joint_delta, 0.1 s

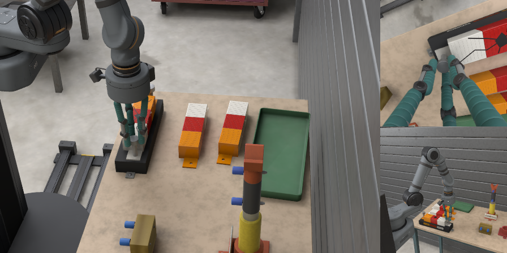R joints 14 16 22 135 -7 26 -61, 442 -169 100, 0 0 -100, -41 91 0, 24. Torso joints 727. Base. Camera 771 -1343 1084, -12 78 -62, 99 14 -2

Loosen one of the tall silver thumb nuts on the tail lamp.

R546427497506500496254490 B500500500
